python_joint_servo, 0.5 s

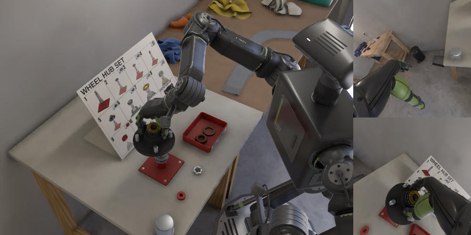R joints 119 17 -98 95 -98 101 -73, 499 -59 228, 0 -1 -100, 82 -57 1, 49, tips 17 15 125, 25 79 125, 6 79 125, -10 43 56, -22 42 51. L joints 50 73 -11 122 78 -101 34, 401 361 224, 0 0 -100, -100 0 0, 96, tips 15 12 123, 21 -106 124, 4 -106 125, -13 -107 122, -28 -104 102. Torso joints 337. Base. Camera 539 612 989, -11 -68 -72, -99 16 0
right.servo_j([2.080, 0.290, -1.719, 1.657, -1.702, 1.763, -1.268])
right.gripper.move(0.049)
right.move_thumb(0.017, 0.015, 0.125)
right.move_index(0.025, 0.079, 0.125)
right.move_middle(0.006, 0.079, 0.125)
right.move_ring(-0.010, 0.043, 0.056)
right.move_little(-0.022, 0.042, 0.051)
left.servo_j([0.879, 1.276, -0.189, 2.130, 1.354, -1.767, 0.601])
left.gripper.move(0.096)
left.move_thumb(0.015, 0.012, 0.123)
left.move_index(0.021, -0.106, 0.124)
left.move_middle(0.004, -0.106, 0.125)
left.move_ring(-0.013, -0.107, 0.122)
left.move_little(-0.028, -0.104, 0.102)
torso.move(0.337)
base.move(0.000, 0.000, 0.000)

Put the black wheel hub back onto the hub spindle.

right.servo_j([2.124, 0.398, -1.791, 1.825, -1.676, 1.714, -1.206])
right.gripper.move(0.034)
right.move_thumb(0.021, 0.065, 0.105)
right.move_index(0.021, 0.052, 0.118)
right.move_middle(0.006, 0.053, 0.116)
right.move_ring(-0.010, 0.043, 0.055)
right.move_little(-0.021, 0.041, 0.051)
left.servo_j([0.872, 1.279, -0.186, 2.129, 1.354, -1.761, 0.598])
